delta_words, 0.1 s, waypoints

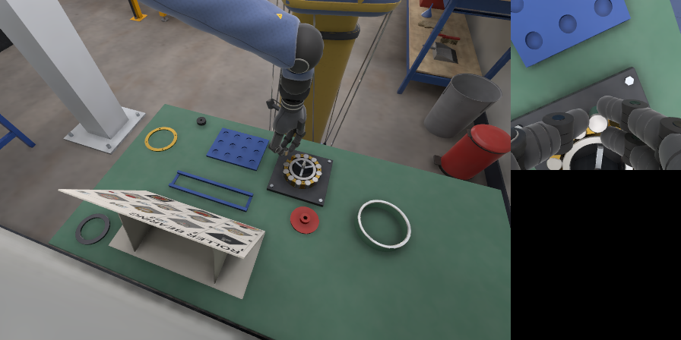R 98 619 508, 0 100 0, 74 0 68, 8, tips 0 -18 176, 15 10 178, -15 16 178. Base. Camera 707, 0 83 56, 100 0 0

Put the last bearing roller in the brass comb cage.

R right 19 down 4 near 12 ccw 2 close 8t500503499i500498499m500496499 B500500500
